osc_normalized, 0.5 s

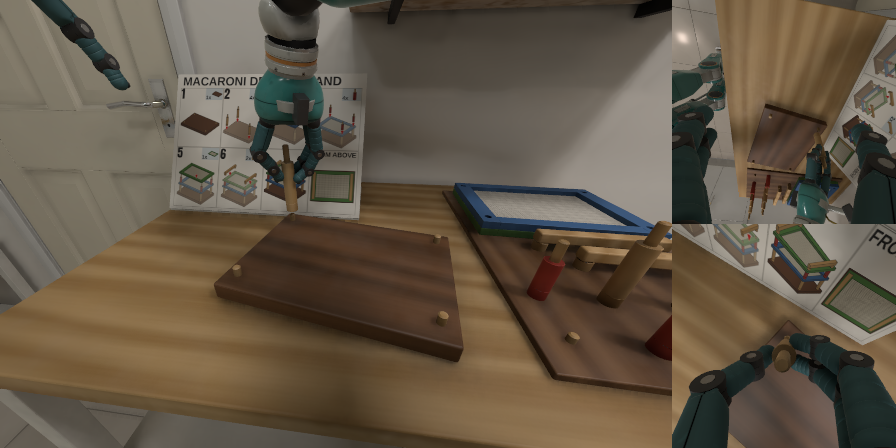R 579 133 121, 29 20 -94, 56 -83 0, 12, tips 0 -16 146, 12 13 147, -12 13 146. L 455 323 253, 2 -24 -97, 100 10 0, 126, tips 0 75 145, 12 -74 147, -12 -74 147. Base. Head 7 29. Camera 198 10 242, 87 10 -48, 12 -99 0

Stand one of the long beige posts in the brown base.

[0.050, 0.007, -0.074, 0.005, 0.008, 0.000, 1.00, 0.000, 0.000, 0.000, 0.000, 0.000, 0.000, 0.000, 0.000, 0.000, 0.000, 0.000, 0.000, 0.000, 0.000, 0.000, -1.00, 0.000, 0.000, 0.000, 0.000, 0.000, 0.000, 0.000, 0.000, 0.000, 0.000, 0.000, 0.000, 0.000, 0.000]
